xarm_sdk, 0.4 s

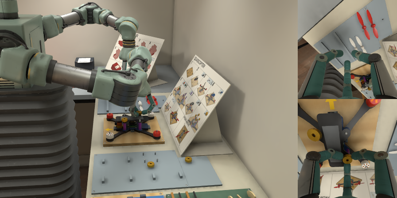R 470 33 55, 0 0 -100, 56 83 0, 23, tips 0 -20 131, 17 10 131, -16 9 131. L 448 304 131, 0 0 -100, 100 -5 0, 25, tips 0 21 147, 18 -10 147, -18 -10 146. Base. Camera 364 -1097 572, 12 92 -37, 99 -12 2
right.set_servo_cartesian([470.2, 32.6, 55.0, -179.9, 0.1, 146.0])
right.set_gripper_position(137)
right.move_thumb(0.0, -20.0, 131.4)
right.move_index(17.1, 9.8, 131.4)
right.move_middle(-16.3, 9.0, 131.2)
left.set_servo_cartesian([447.9, 304.2, 130.5, 179.8, -0.1, 87.3])
left.set_gripper_position(152)
left.move_thumb(0.0, 20.8, 146.8)
left.move_index(17.8, -10.4, 146.7)
left.move_middle(-17.8, -10.4, 146.3)
base.move(0.0, 0.0, 0.0)

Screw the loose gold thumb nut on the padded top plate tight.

right.set_servo_cartesian([469.8, 32.2, 55.6, -179.8, 0.0, 156.7])
right.set_gripper_position(158)
right.move_thumb(0.0, -21.4, 131.3)
right.move_index(18.3, 10.3, 131.5)
right.move_middle(-18.1, 9.9, 131.0)
left.set_servo_cartesian([447.9, 304.2, 130.5, 179.8, -0.2, 87.2])
left.set_gripper_position(153)
left.move_thumb(0.0, 20.5, 146.6)
left.move_index(18.3, -10.0, 146.0)
left.move_middle(-18.0, -10.3, 146.2)
base.move(0.1, 0.0, 0.0)
